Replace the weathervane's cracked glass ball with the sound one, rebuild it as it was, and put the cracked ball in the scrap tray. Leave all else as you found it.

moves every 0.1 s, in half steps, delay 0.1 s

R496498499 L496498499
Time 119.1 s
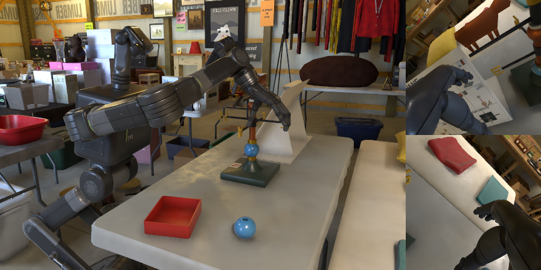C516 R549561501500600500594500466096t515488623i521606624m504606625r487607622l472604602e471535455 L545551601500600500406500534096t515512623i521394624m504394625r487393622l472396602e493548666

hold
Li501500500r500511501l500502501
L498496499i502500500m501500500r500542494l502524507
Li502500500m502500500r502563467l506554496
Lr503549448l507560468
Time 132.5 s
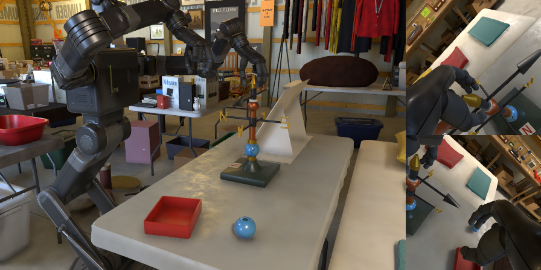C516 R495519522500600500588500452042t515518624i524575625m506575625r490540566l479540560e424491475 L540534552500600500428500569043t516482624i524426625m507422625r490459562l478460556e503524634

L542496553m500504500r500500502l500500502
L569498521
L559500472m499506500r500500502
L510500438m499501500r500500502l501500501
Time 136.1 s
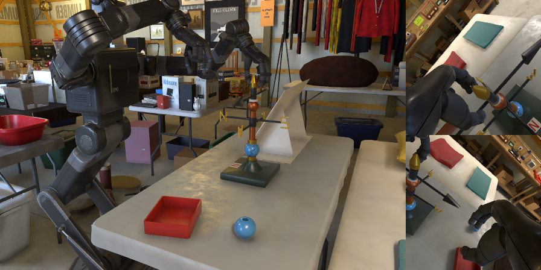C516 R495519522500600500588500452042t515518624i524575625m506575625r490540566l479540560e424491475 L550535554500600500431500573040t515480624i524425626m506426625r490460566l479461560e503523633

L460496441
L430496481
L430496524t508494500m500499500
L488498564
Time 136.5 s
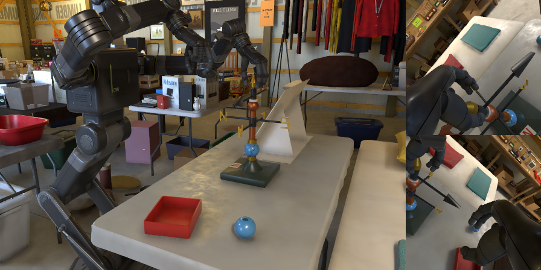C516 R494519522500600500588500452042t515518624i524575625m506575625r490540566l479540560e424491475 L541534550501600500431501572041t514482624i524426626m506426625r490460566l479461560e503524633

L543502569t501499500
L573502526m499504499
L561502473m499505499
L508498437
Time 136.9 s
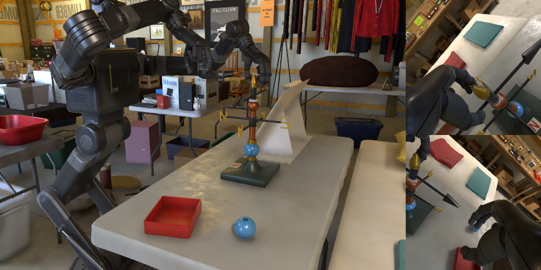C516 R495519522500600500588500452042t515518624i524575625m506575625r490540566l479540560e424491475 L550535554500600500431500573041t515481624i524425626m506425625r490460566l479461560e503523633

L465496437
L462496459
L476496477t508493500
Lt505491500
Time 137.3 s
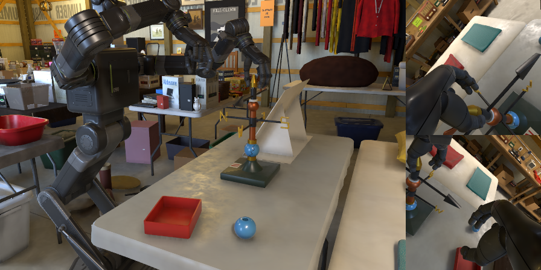C516 R494519522500600500588500452042t515518624i524575625m506575625r490540566l479540560e424491475 L545534546500600500431500573042t515483624i524426626m506426625r490460566l479461560e502522627

L502498501t501497500
Lt499500500
Lt499501500
Lt499501500
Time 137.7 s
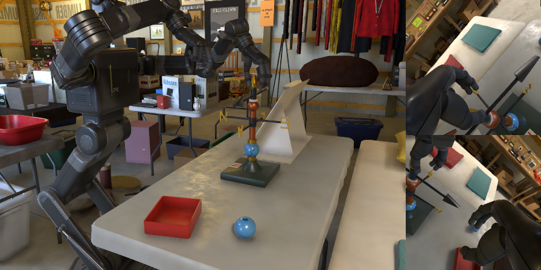C516 R495519522500600500588500452042t515518624i524575625m506575625r490540566l479540560e424491475 L546534545500600500431500572039t516480624i524426626m506426625r490460566l479461560e502522627

L496496505
L497494508t499501500
hold
hold
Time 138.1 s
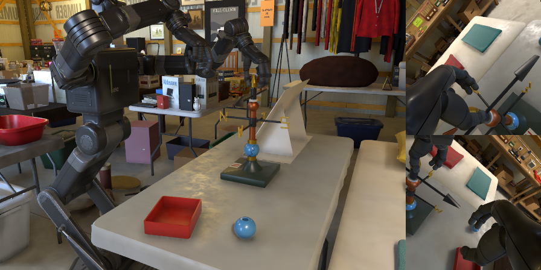C516 R495519522500600500588500452042t515518624i524575625m506575625r490540566l479540560e424491475 L546534546500600500431500572040t515481624i524426626m506426625r490460566l479461560e502522628

L497498501
hold
L494498504
L470498523e504506529
L450498546e507512558
L485496567e506514561
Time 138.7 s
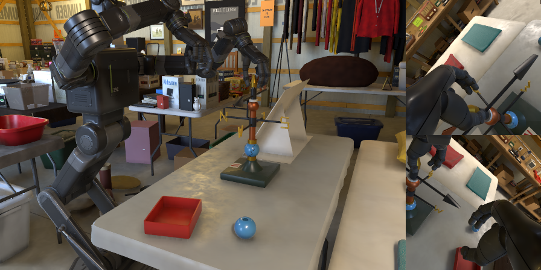C516 R495519522500600500588500452042t515518624i524575625m506575625r490540566l479540560e424491475 L542534548501600500431500572040t515481624i524426626m506426625r490460566l479461560e503523634

L538498571e503508546
L569500531m499506499e500492500
L561500477m500507499
L513498439m500501500
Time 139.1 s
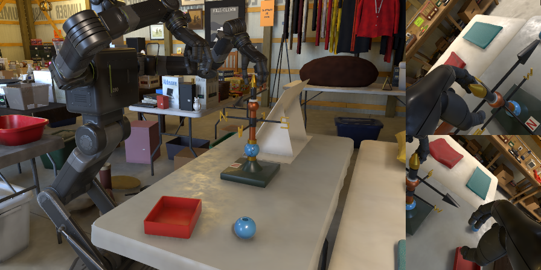C516 R495519522500600500588500452042t515518624i524575625m506575625r490540566l479540560e424491475 L549534556500600500431500572041t515481624i524425626m506426625r490460566l479461560e503522635

L465496437
L433496478
L426496522t506495500
L481498563
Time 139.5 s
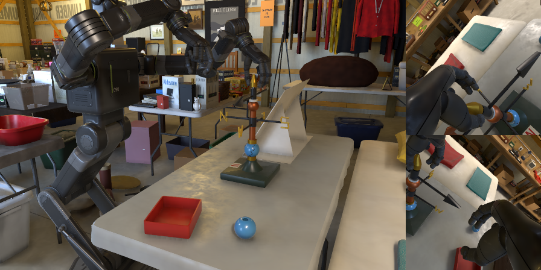C516 R495519522500600500588500452042t515518624i524575625m506575625r490540566l479540560e424491475 L542534549500600500431500572042t514482625i524426626m506426625r490460566l479461560e503524633

L540498572t501499500
L571500532
L565502479m499508498
L513498439m500502500
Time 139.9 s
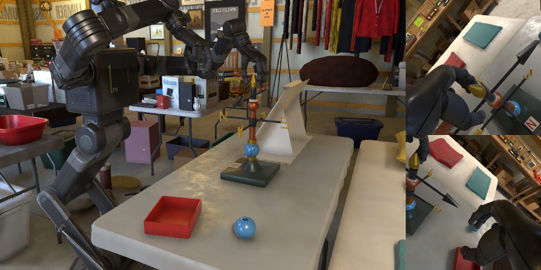C516 R495519522500600500588500452042t515518624i524575625m506575625r490540566l479540560e424491475 L549534556500600500431500573041t515481624i524425626m506425625r490460566l479461560e503523634

L465496438m501500500e495486460
L432496478m500499500
L428496523
L482498562
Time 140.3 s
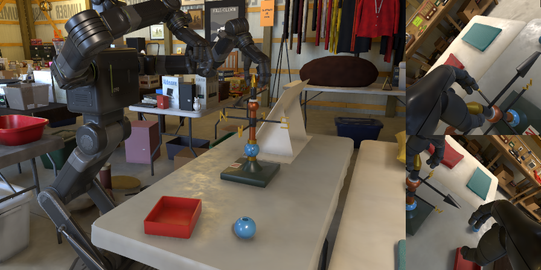C516 R495519522500600500588500452042t515518624i524575625m506575625r490540566l479540560e424491475 L542533549500600500431500572041t515482625i524426626m506426625r490460566l479461560e503523634

L540500572t500499500
L571500532
L565502479m499509499
L515498440m500502500
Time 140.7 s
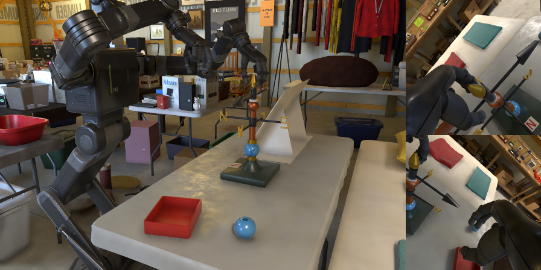C516 R495519522500600500588500452042t515518624i524575625m506575625r490540566l479540560e424491475 L548534556500600500431500573041t515481625i524424626m506425625r490460566l479461560e503523634

L465496437
L432496478m500499500
L427496520t506496500
L482498562
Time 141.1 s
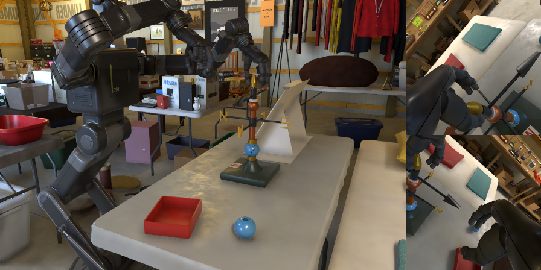C516 R495519522500600500588500452042t515518624i524575625m506575625r490540566l479540560e424491475 L542533549501600500431500572041t514482625i524426626m506426625r490460566l479461560e503524633

R501498504 L541500570
L573500533
L565502479m499508499
L515498442m500502500e494478440
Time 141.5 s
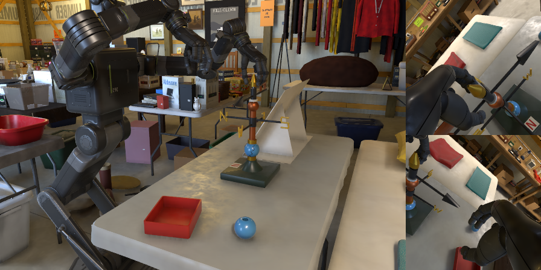C516 R495519522500600500588500452042t515518624i524575625m506575625r490540566l479540560e424491475 L549533556500600500431500573041t515481624i524425626m506425625r490460566l479461560e503523634

L465496438e495486460
L433494478m500499500
L427494520
L481498563
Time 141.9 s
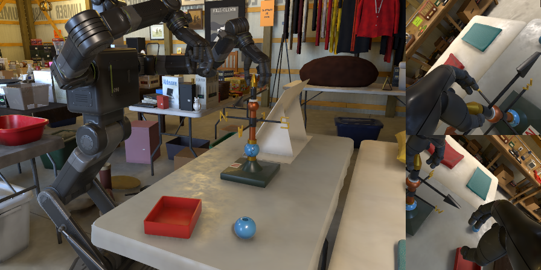C516 R495519522500600500588500452042t515518624i524575625m506575625r490540566l479540560e424491475 L542533549500600500431500572041t515482624i524426626m506426625r490460566l479461560e503523633

L540500572t500499500
L573502533
L565502479m499508499
L513498439m500502500
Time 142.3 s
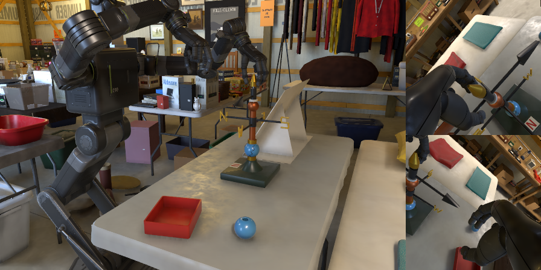C516 R495519522500600500588500452042t515518624i524575625m506575625r490540566l479540560e424491475 L549534556500600500431500572041t515481624i524425626m506425625r490460566l479461560e503523634

L465496438
L433496478m500499500
L430496524
L483498564e506512561
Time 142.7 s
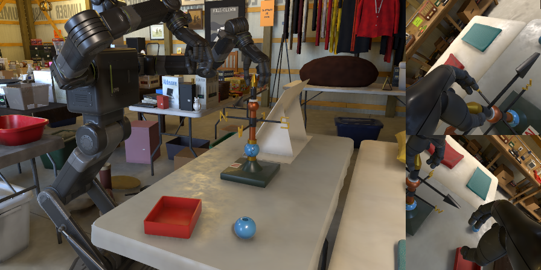C516 R495519522500600500588500452042t515518624i524575625m506575625r490540566l479540560e424491475 L542533549501600500431500572041t515481625i524426626m506426625r490460566l479461560e503524633

L542498572
L571500532m499506499
L562502475m500508499
L512498436m500502500
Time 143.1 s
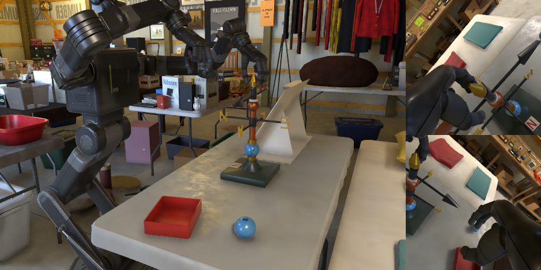C516 R495519522500600500588500452042t515518624i524575625m506575625r490540566l479540560e424491475 L549533557500600500431500572041t515481624i524425626m506425625r490460566l479461560e503522634

L469496438
L462496480m500499500
L483496524
L501498539
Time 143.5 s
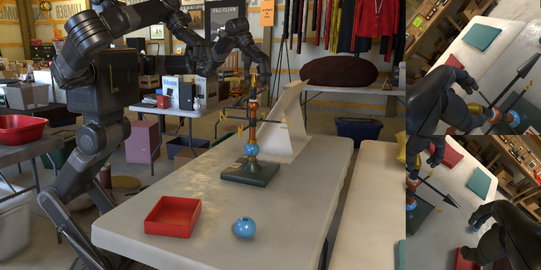C516 R494519522500600500588500452042t515518624i524575625m506575625r490540566l479540560e424491475 L545533549500600500431500572041t515482625i524426626m506426625r490460566l479461560e503523632

hold
hold
hold
hold
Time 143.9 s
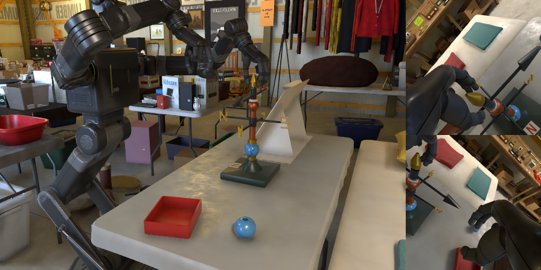C516 R495519522500600500588500452042t515518624i524575625m506575625r490540566l479540560e424491475 L546533553500600500431500572040t515481624i524426626m506426625r490460566l479461560e503523634

hold
hold
L500498500
hold
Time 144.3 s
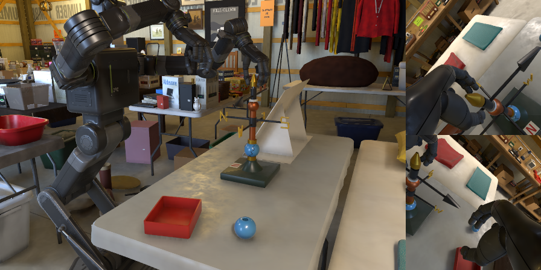C516 R495519522500600500588500452042t515518624i524575625m506575625r490540566l479540560e424491475 L546533552500600500431500572040t515481624i524426626m506426625r490460566l479461560e503523633

L498498499
hold
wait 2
L497496503t500495500i500506500m500505500
L495496502t500489500i500511500m500511500
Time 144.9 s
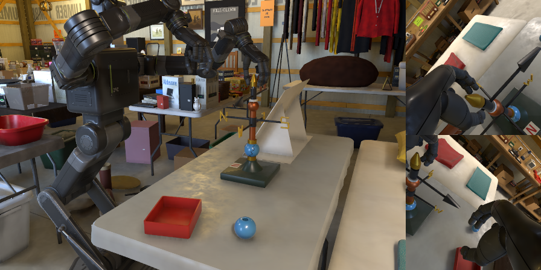C516 R495519522500600500588500452042t515518624i524575625m506575625r490540566l479540560e424491475 L546533552500600500431500572038t515480624i524427626m506427625r490460566l479461560e503523633

Lt500488500i500513500m500512500
L497496501t500493500i500506500m500505500
Lt500500499m500502500
L497496501t501492497i499504498m500504498r500499499l500499499
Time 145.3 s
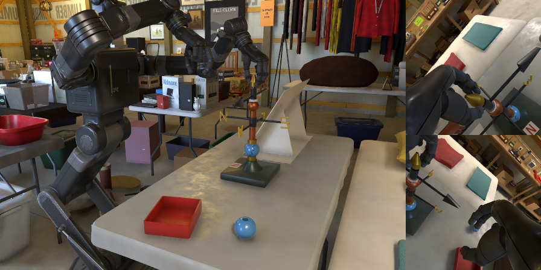C516 R495519522500600500588500452042t515518624i524575625m506575625r490540566l479540560e424491475 L545533552500600500431500572021t515472625i524437626m506436626r490460566l479461560e503523633

L497486501t502484495i499508497m500507497r500500497l501500497
L497472501t502478493i499510496m499510495l501500497
L497458501m499509496r500500497l501500497
L497452503i498510497m499510496r500500497l501500497
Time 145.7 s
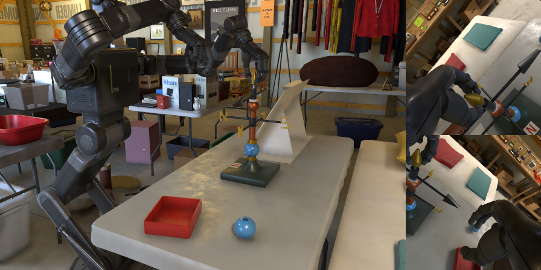C516 R495519522500600500588500452042t515518624i524575625m506575625r490540566l479540560e424491475 L545529552500600500431500572017t515470624i524438625m506437625r491460563l479461557e503520632

L491466507500498500500r500500497
L483492513500494500500r500500497l500500498
L472516524500488500500
R501498504 L459532536500482500500r499500497l500499498e504530548
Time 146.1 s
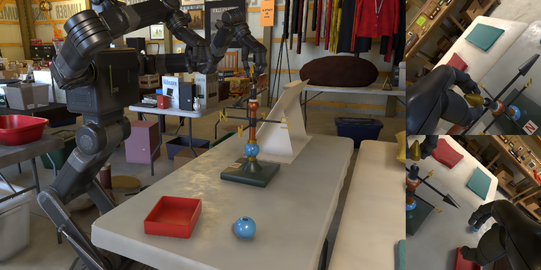C516 R495519522500600500588500452042t515518624i524575625m506575625r490540566l479540560e424491475 L542526554500600500428500569017t515470624i524438625m506437625r491460560l479461554e503520634

R507496509 L448550549500476500500e502542558
R520494516 L441566557500470500500e499552563
R543494528 L444580561499468502500r500499499l500499499e494554564
R564492540 L453586560499466502500
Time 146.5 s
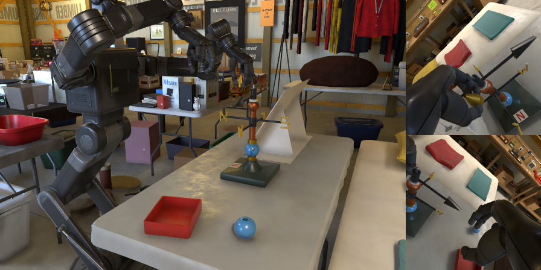C516 R499519525500600500588500452042t515518624i524575625m506575625r490540566l479540560e428490478 L531539565501600500416501554017t515470624i524438625m506437625r490460558l479460552e503529647

R580490550 L462592559501464503500
R587488555 L469594557501464503500r500499499l500499499
R589488555 L479598554502464501500
R589486555 L484600551500464500500
